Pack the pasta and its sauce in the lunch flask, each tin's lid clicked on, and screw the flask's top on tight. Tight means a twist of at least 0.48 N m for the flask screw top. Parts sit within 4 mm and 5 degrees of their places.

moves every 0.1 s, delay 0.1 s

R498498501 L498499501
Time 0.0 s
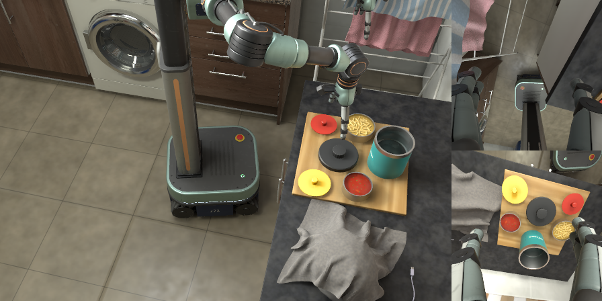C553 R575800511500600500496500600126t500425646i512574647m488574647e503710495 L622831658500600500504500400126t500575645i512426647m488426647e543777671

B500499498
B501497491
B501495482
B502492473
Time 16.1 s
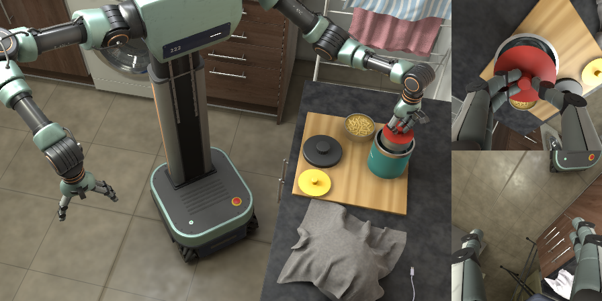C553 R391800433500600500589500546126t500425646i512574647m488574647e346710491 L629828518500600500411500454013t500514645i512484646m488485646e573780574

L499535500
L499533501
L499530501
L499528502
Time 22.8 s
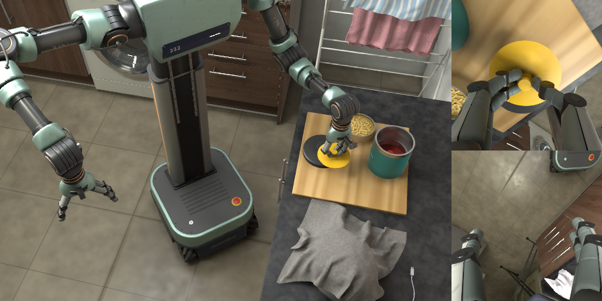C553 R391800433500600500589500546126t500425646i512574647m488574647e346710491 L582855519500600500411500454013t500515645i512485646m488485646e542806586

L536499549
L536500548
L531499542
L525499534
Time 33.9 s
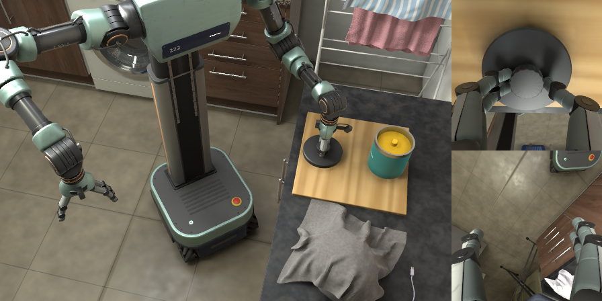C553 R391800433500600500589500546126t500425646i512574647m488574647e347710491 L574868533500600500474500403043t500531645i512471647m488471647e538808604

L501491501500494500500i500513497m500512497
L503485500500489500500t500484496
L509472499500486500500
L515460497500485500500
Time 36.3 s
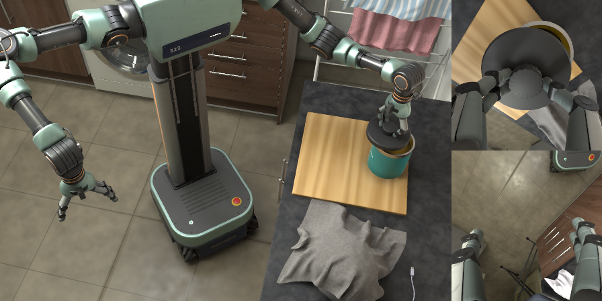C553 R391800433500600500589500546126t500425646i512574647m488574647e346710491 L623828521500600500547500412041t500529645i512471647m488471647e571784580

L510500498500498500500
L519503494500495500500
L518506493500494500500
L511510496500495499500
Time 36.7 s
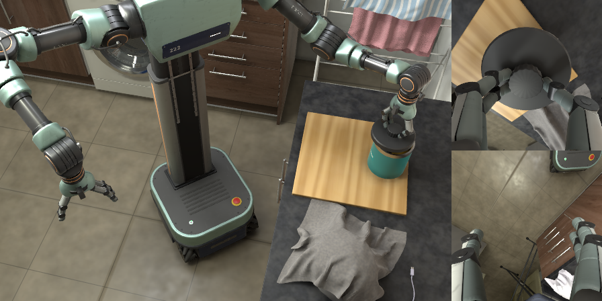C553 R391800433500600500589500546126t500425646i512574647m488574647e346710491 L628829519500600500551500414041t500529645i512471647m488471647e572782576

L505510499500497499500
L501508501
L499507502
L499507502500502500500
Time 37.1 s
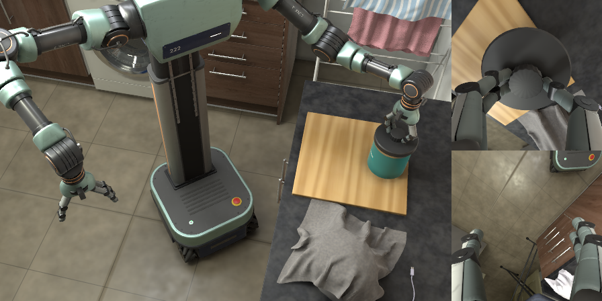C553 R391800433500600500589500546126t500425646i512574647m488574647e346710491 L630833518500600500554500416041t500529645i512471647m488471647e572781573

L499504501500514500500
L499502501500529500500
L499502502500544500500
L499502501500554500500
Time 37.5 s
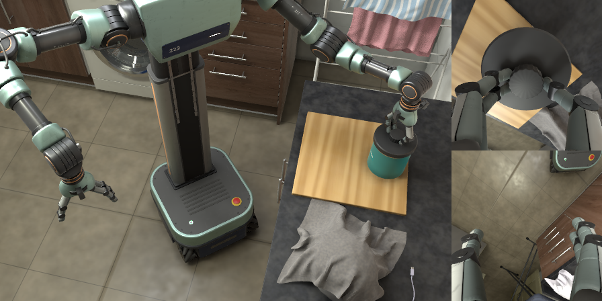C553 R391800433500600500589500546126t500425646i512574647m488574647e346710491 L629834518500600500531500405041t500530645i512471647m488472646e572781573

L499502501500558500500
L499502502500560500500
L499502502500560501500
L500502502500560501500
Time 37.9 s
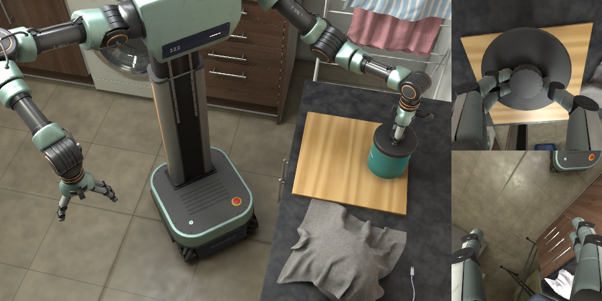C553 R391800433500600500589500546126t500425646i512574647m488574647e346710491 L629834518501600500462501407041t500530645i512471647m488472646e571782573

L500502501500559501500
L499502502500560500500
L499502502500560500500
L500502502500559500500
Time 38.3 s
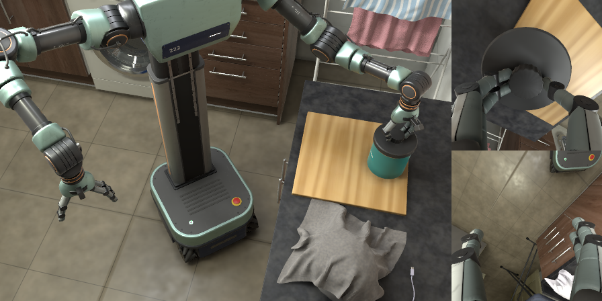C553 R391800433500600500589500546126t500425646i512574647m488574647e346710491 L629834518501600500403501474041t500530645i512471647m488472646e572781573

L500502501500560501500
L499502502500561500500
L499502501500561500500
L500502501500560500500
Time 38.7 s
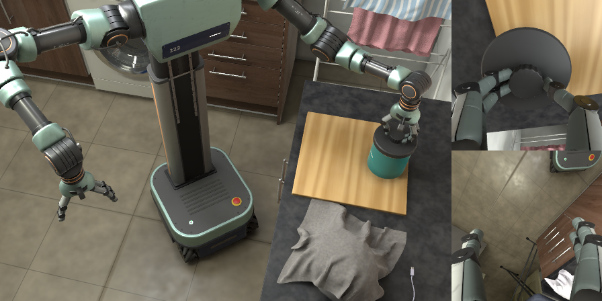C553 R391800433500600500589500546126t500425646i512574647m488574647e346710491 L629834519501600500416501554041t500530645i512471647m488472646e572782573

L500502501500559501500
L500502501500560500500
L500502501500559500500
L500502501500559500500
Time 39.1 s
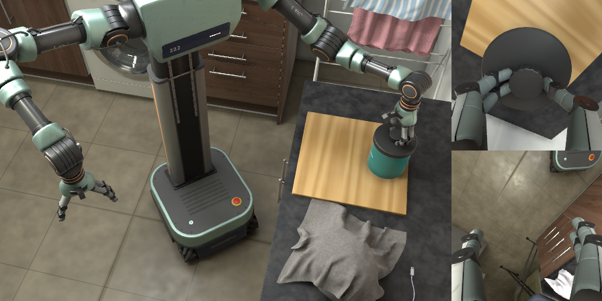C553 R391800433500600500589500546126t500425646i512574647m488574647e346710491 L630834519500600500482500598041t500530645i512471647m488472646e572781573

L500502501501559500500
L499502501501560500500
L499502501500560500500
L500502501500559500500
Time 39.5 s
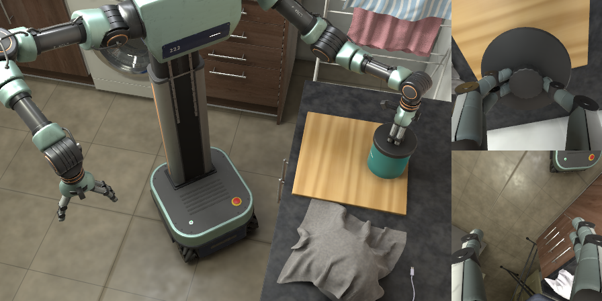C553 R391800433500600500589500546126t500425646i512574647m488574647e346710491 L630835518500600500561500579041t500530645i512471647m488472646e572781573

L500502501500559500500
L499502501500560500500
L499502501500560500500
L499502501500559500500
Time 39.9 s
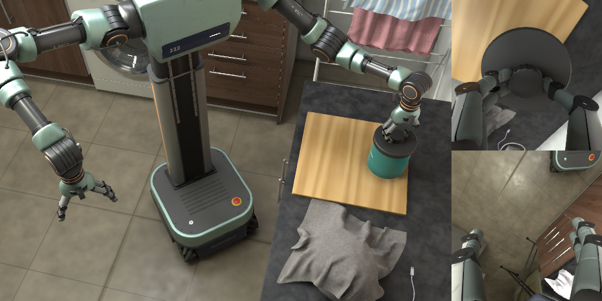C553 R391800433500600500589500546126t500425646i512574647m488574647e346710491 L630835518500600500599500511041t500530645i512471647m488472646e572781573

L499502501500552500500
L499502501500541500500t500488497i500509498m500509498
L500500502500524500500t500496499i500503499m500503499
L500499502500510500500t500501500i500499500m500499500
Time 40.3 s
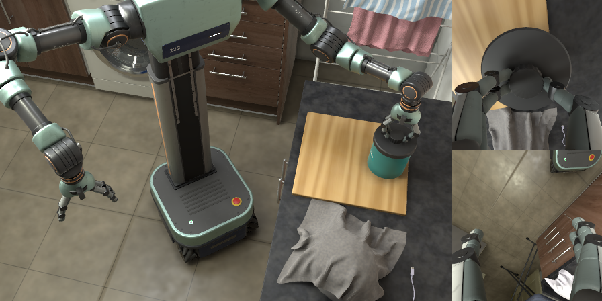C553 R391800433500600500589500546126t500425646i512574647m488574647e346710491 L630835518500600500585500448041t500530645i512471647m488471646e572781572

Lt500502500i500498500m500498500
Lt500503500i500497500m500497500
Lt500504500i500496500m500496500
L499498501
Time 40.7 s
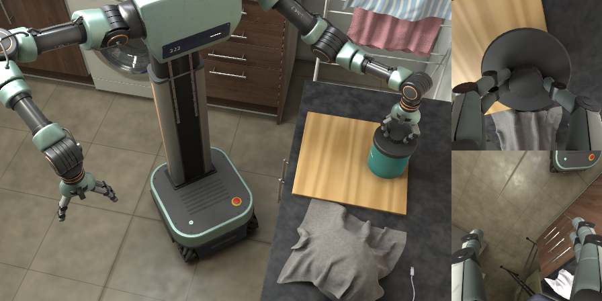C553 R391800432500600500589500546126t500425646i512574647m488574647e346710491 L630835518500600500583500445046t500532645i512469647m488469646e572781573

hold
L499499501500498500500
L500500501500487500500m500499500
L500499501500473500500
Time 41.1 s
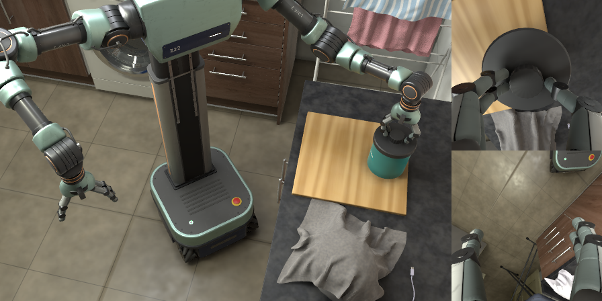C553 R391800433500600500589500546126t500425646i512574647m488574647e346710491 L630835518500600500585500447052t500535645i512466647m488466646e572781573

L500499501500458500500
L499499502500449500500
L499499502500444499500
L500499502500443499500
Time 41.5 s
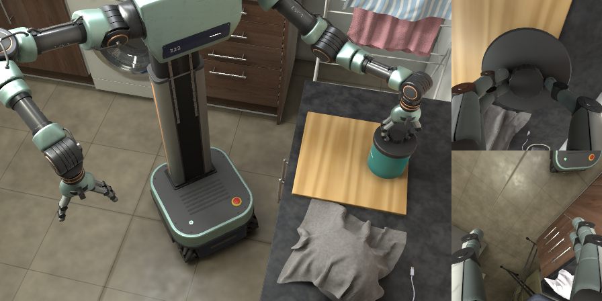C553 R391800433500600500589500546126t500425646i512574647m488574647e346710491 L630835518500600500600500504052t500535645i512466647m488466646e572781573

L500499501500442500500
L500499501499443500500
L499499501499443500500
L499499502500443500500
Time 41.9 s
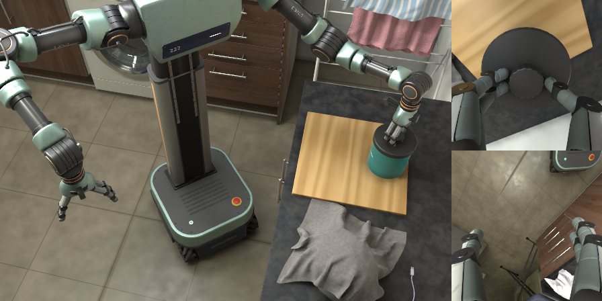C553 R391800433500600500589500546126t500425646i512574647m488574647e346710491 L630835518500600500565500576053t500535645i512466647m488466646e572781573

L499499502500444500500
L499499501500442500500
L499499501500443500500
L499499501500443500500
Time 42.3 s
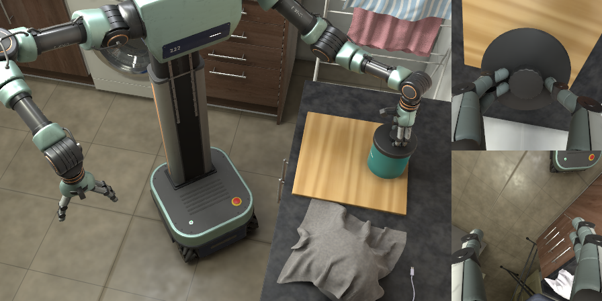C553 R391800433500600500589500546126t500425646i512574647m488574647e346710491 L629835519500600500502500600053t500535645i512466647m488466646e572782573

L499499501500444500500
L499499501500443500500
L499499501500442500500
L499499501500443500500
